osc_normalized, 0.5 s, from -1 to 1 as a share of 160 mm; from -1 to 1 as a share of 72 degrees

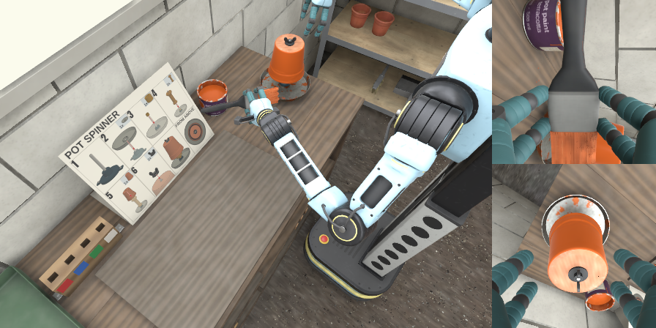R 550 -108 278, 14 14 -98, -67 74 2, 77, tips 18 -47 131, 19 46 131, -19 47 131, -19 -47 131. L 546 197 158, 79 -47 -41, 33 -24 91, 44, tips 19 30 130, 19 -31 131, -19 -30 131, -19 30 130. Base. Camera 83 757 935, 35 -40 -85, -76 -65 -1

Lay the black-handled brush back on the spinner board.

[-0.338, -0.379, -0.038, 0.148, -0.133, -0.004, -0.43, 0.000, 0.000, 0.000, 0.000, 0.000, 0.000, 0.000, 0.000, 0.000, 0.000, 0.000, 0.000, -0.192, 0.545, -0.136, 0.129, 0.194, -0.017, 0.47, 0.000, 0.000, 0.000, 0.000, 0.000, 0.000, 0.000, 0.000, 0.000, 0.000, 0.000, 0.000, 0.000, 0.000, 0.000]
